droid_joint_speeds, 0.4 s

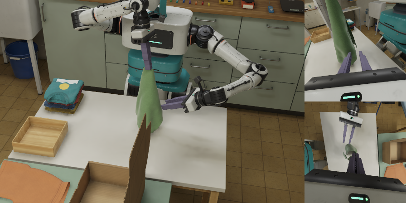R joints 115 9 -72 83 105 -99 -1, 425 56 320, 18 22 -96, 98 -15 15, 2. L joints 56 62 -56 101 132 -75 -74, 399 139 122, -19 -84 -50, -97 22 0, 31. Torso joints 281. Base. Camera 1808 392 1184, -79 -18 -59, -25 97 3

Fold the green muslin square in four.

[0.00, 0.00, 0.00, 0.00, 0.00, 0.00, 0.00, 1.00, -0.09, 0.15, 0.03, 0.18, 0.02, 0.20, 0.06, 0.76, 0.000, 0.000, 0.000, 0.000]
